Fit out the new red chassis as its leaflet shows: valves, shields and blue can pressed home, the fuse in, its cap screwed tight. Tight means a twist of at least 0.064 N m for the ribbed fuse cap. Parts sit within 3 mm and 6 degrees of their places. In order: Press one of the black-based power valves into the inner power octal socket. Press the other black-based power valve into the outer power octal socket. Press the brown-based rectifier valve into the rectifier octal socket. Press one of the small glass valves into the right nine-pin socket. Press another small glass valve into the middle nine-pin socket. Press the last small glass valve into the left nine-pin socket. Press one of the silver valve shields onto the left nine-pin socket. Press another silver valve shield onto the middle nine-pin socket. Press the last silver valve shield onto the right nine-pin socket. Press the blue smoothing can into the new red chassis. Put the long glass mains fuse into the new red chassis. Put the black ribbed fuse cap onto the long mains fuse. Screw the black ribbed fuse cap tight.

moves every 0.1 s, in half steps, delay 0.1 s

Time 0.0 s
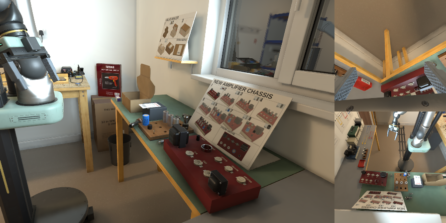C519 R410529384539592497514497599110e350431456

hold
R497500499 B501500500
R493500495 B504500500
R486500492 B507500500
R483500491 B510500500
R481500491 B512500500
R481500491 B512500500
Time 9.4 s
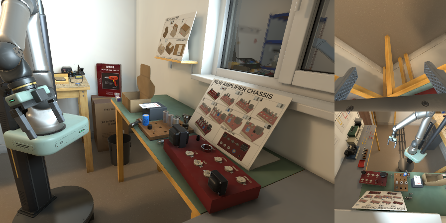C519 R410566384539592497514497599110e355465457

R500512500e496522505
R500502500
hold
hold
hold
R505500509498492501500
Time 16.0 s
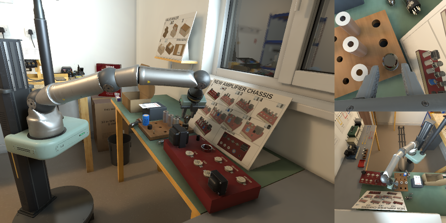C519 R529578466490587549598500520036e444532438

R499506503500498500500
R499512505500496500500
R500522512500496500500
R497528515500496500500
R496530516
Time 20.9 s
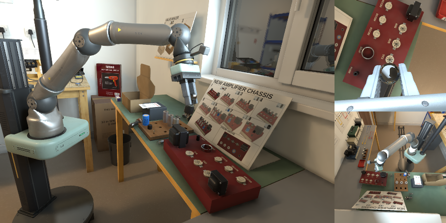C519 R523543399522592468431491428027e424499442

R513552451495556496500
R516558456493554492500
R518562459490550487500
R518566464488544484500
R518570471492532486500
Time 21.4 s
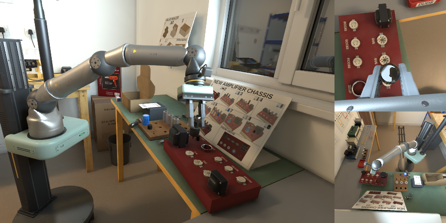C519 R528560385506589454403494476027e439521439

R516568477494520490500
R511550484
R506528494499502498500
R502510499
hold
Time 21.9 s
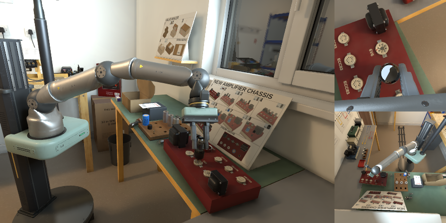C519 R531574381505587450401500489027e442527439

hold
hold
R500504500
R500506500500498500500
R502510499
R500512500
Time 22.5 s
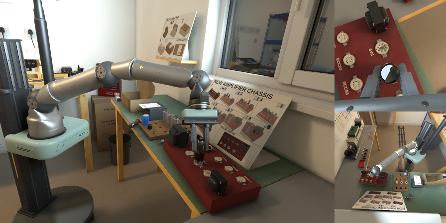C519 R531575381506587450401500489027e442526439

R500512500
R500508500
R500504500
R500502500
hold
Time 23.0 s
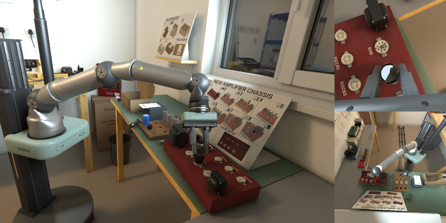C519 R531577381506587450401500488027e442526439

hold
R500504500
R500510500
R500516500
R500518500
R500526500
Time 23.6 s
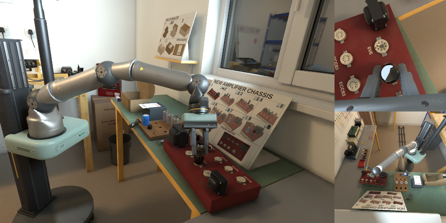C519 R531578381506586450401500488027e442526439

R500534500
R500538500
R501538497
R502536499
R502530499
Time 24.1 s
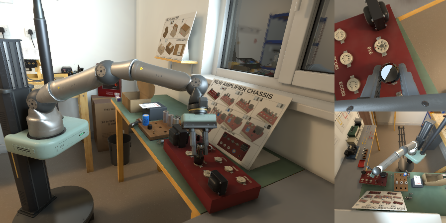C519 R531578381507586449401501488027e442526440

R499520498
R499510498
R500504500
R500496500
hold
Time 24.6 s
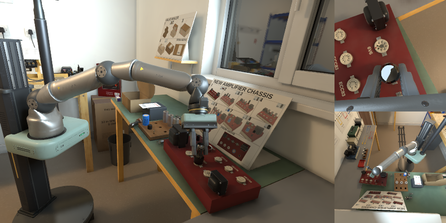C519 R531578381506586450401500488027e442526440

hold
R500496500503498501515
hold
hold
hold
R500500500
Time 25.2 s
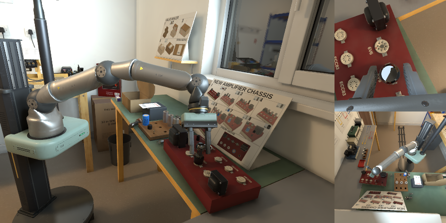C519 R531578381506587450401500488042e442526439

R499492503
R499484510
R498470517499496503497
R497462523500490507500
R499458526501480509500
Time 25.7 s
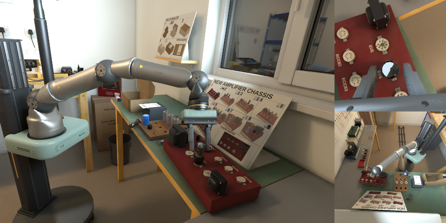C519 R531574383506587451401499486039e441525440

R499458531501470513500
R500456539501462518500
R501454550502454520500
R499456558501450522500
R498458564500450523500
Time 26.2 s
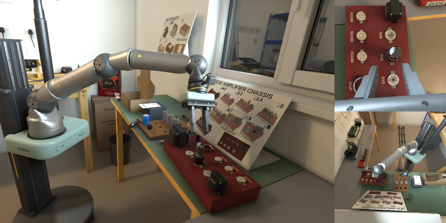C519 R531562393509588454411486456039e439518443

R501464569500450521500
R500470572499450519500
R501474576499450519500
R500478579499450519500
R499482582499448519500
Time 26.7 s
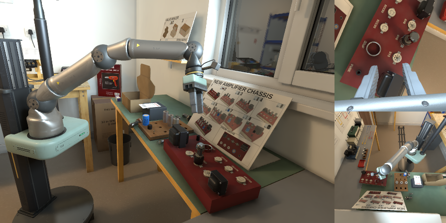C519 R531552413513590459446471421039e435511450

R498486584498446520500
R499490586497448518500
R501494585497450515500
R501496585497450515500e492490518
R500502583497450515500e494494517
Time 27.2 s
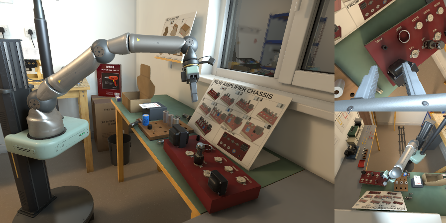C519 R531548436516592464497464407039e431506458

R499504582496450514500e494494522
R499506586496448514500e496496525
R499510586495448515500e498498524
R499516586495448515500e501502525
R499520586495448512500
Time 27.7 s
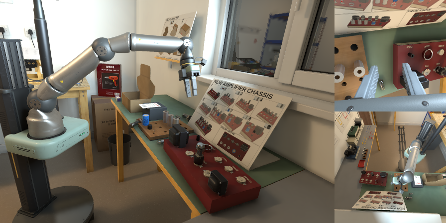C519 R531550462520593470551464422039e430504465

R501522585494448510500
R499524582493448511500
R500530579493448511500
R500532574494448510500
R499538577494448510500
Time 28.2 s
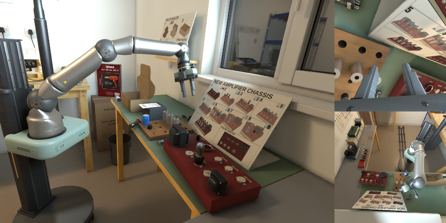C519 R531556483523594474583467455039e431506471

R500542574492446510500
R500548574491444508500
R501554569491444508500
R500558563491446508500
R500562556492446507500
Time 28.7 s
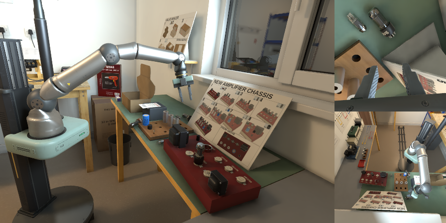C519 R531569503527594480596474507039e433510477

R500564548491448505500
R500564539491452505500
R502562531493458504497
R503544517497472502500
R502530508498486501500
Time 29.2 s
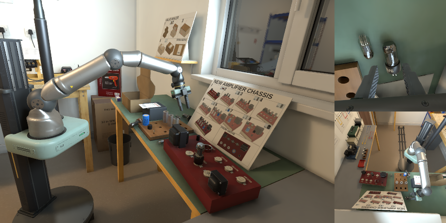C519 R531588516530594486582482554036e436517480

R503512501498494501500
hold
R500500500
hold
hold
hold
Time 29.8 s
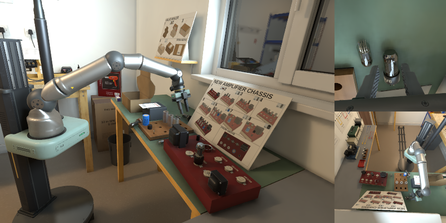C519 R531590517530594486580483558036e437518480

R502504499
R504508500499502498500
R506516499
R506520499500502500500
R507522496500502500500
R508522498
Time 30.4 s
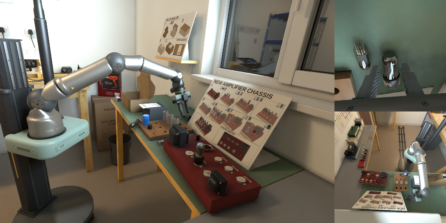C519 R533594516530594486580483557036e438520481

R506518499
R503510498
hold
hold
R500500500500502500493
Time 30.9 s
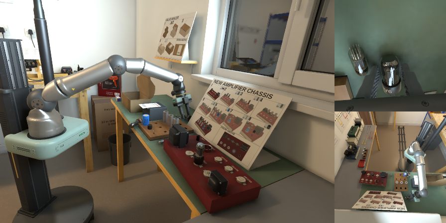C519 R534597516530594485581483557036e439522481

hold
R500500500500500500493
R500500500
hold
hold
R500494500500500500493
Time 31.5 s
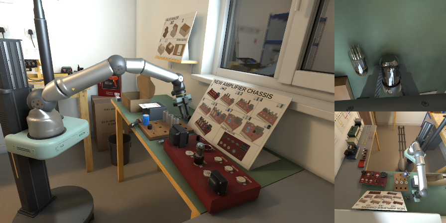C519 R534597516530594485581483556028e439522481

R498486501500500500504
R492468502
R483454503
R466440501
R450428501
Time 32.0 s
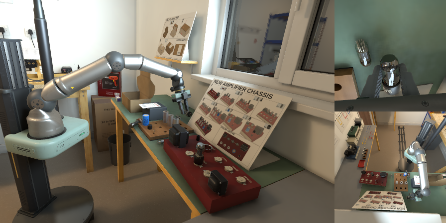C519 R531589516530594485581483556028e437518480

R436422498
R430424492
R425428486
R422434481
R418446474
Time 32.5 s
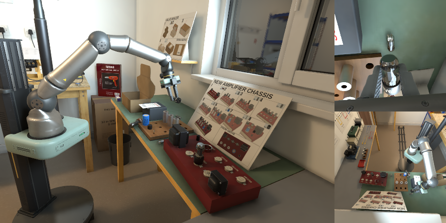C519 R510567514531594485581482556028e418493473

R416456468
R414468464
R414480460499496503500
R413494458499486503500
R415506457501478502500
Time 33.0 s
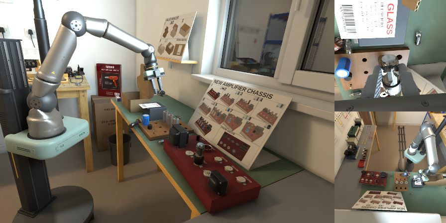C519 R488559505531594486579483559028e400480467

R417522461502470503500
R422538465500464504500
R429552474499460503500
R438560485501460502500
R451568499501464502500
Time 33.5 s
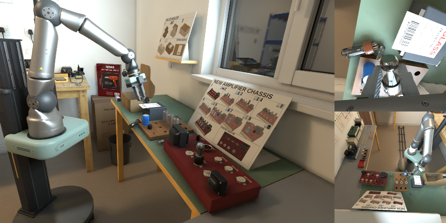C519 R467569496532595497556484581028e378472461

R462572511500466500500
R476570523500468500500
R485564530502472499500
R492558530502478499500
R496552525502484499500
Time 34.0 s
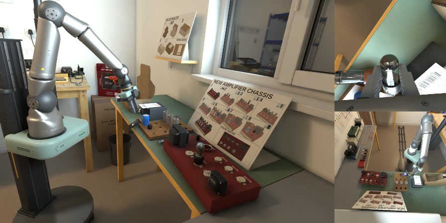C519 R459589501531595508528483594028e383474461

R500542516500490500500
R500532507
R499520503
R502508499
R500502500
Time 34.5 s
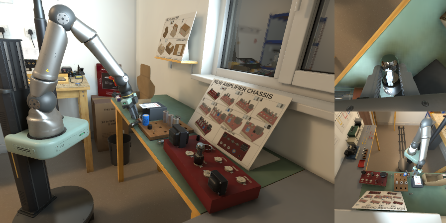C519 R459597504531595509524483596028e390476462

hold
hold
R500502500500500500514
hold
hold
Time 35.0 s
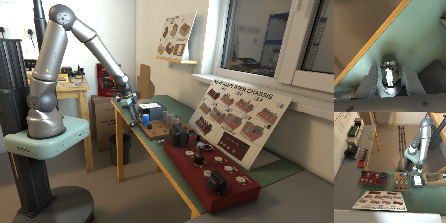C519 R459597504531595509524483596042e390476463

hold
R499500498498500497500
R501500497495502491500
R500500500488502484500
R500500500481504476500e482498541
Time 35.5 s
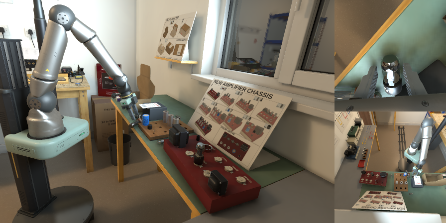C519 R459598503537593504524486596042e388475467

R500500500477504469500
R503500498475504466500
R504498502476504467500
R504496502483502475500
R501498502492500486500
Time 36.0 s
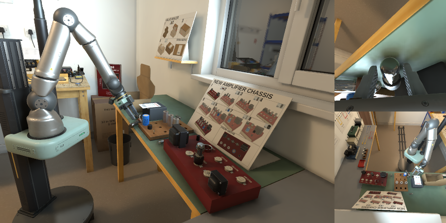C519 R459597503561578485525499597042e387477477

R500500500497500495500
hold
hold
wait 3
R500500500500500500493
hold
